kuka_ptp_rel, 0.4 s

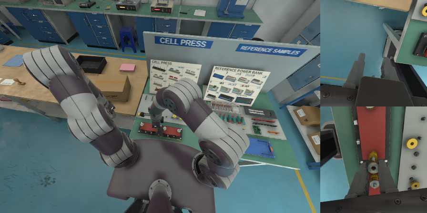R joints -51 24 38 97 -1 21 133, 285 83 928, 0 0 -100, 99 13 0, 22. L joints 43 20 16 125 0 19 -44, 281 393 992, 0 0 -100, -3 -100 0, 35. Torso joints 777. Base. Camera 9 14 1639, 52 9 -85, 16 -99 0

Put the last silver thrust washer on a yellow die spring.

R: PTP_REL {A1 -0.17, A2 1.49, A3 -0.08, A4 -1.28, A5 1.92, A6 0.01, A7 -1.72}
R: GRIP(19.9)
